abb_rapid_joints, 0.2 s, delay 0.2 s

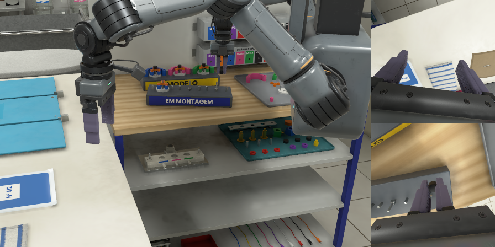R joints -1 113 -12 98 -74 21 1, 352 -605 120, -1 0 -100, -99 -14 1, 16. L joints 138 -6 126 78 74 52 -154, 529 414 306, 0 0 -100, 0 100 0, 94. Torso joints 381. Base. Camera 190 1344 770, 14 -90 -42, -99 -17 2
T_ROB_R: MoveAbsJ [-1.3,112.9,-12.4,98.1,-73.6,20.7,0.8], vmax, fine, tool0;
T_ROB_R: g_MoveTo 15.6;
T_ROB_L: MoveAbsJ [138.2,-6.3,126.1,78.1,74.1,52.5,-153.6], vmax, fine, tool0;
T_ROB_L: g_MoveTo 94.0;
Set_torso [380.6];
Set_base [0.0,0.0,0.0];

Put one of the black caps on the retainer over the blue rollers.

T_ROB_R: MoveAbsJ [-30.4,123.2,9.5,89.5,-64.7,28.3,9.4], vmax, fine, tool0;
T_ROB_R: g_MoveTo 0.0;
T_ROB_L: MoveAbsJ [138.4,-6.2,126.1,78.0,74.2,52.7,-153.4], vmax, fine, tool0;
Set_torso [379.1];
